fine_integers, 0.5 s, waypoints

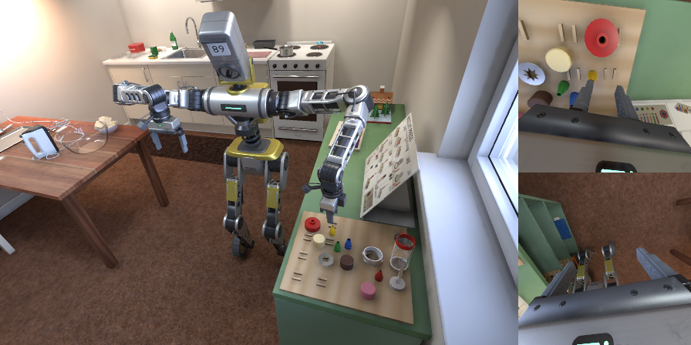R 372 -155 306, 0 0 -100, 0 -100 0, 110. L 368 459 85, -12 6 -99, -98 16 13, 39. Base. Camera 1116 524 831, -74 -33 -59, -33 94 -10
37242,-15460,30591,-31407,4,3,11000,36760,45930,8539,19892,-23525,-1863,3920,0,0,0

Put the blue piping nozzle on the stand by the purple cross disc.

37262,-15473,30581,-31408,6,11,11000,43628,52749,8433,24996,-18592,842,3920,-8,-1,0
